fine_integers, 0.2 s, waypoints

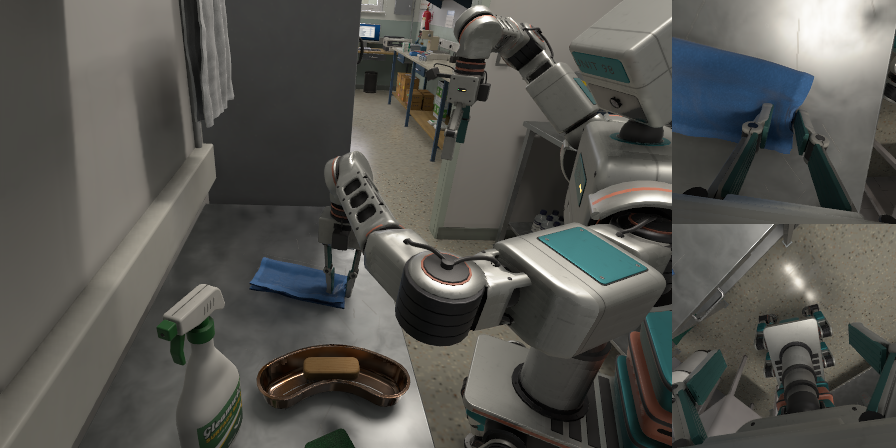R 418 -11 1176, 0 0 -100, 0 -100 0, 144. L 557 307 923, 1 0 -100, -97 -22 -1, 29. Camera 280 980 1474, 35 -80 -48, -90 -43 6
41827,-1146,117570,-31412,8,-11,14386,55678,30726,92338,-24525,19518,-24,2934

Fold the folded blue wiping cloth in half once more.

41869,-1143,117523,-31415,0,9,14400,55986,30793,91738,-24559,19540,44,1436
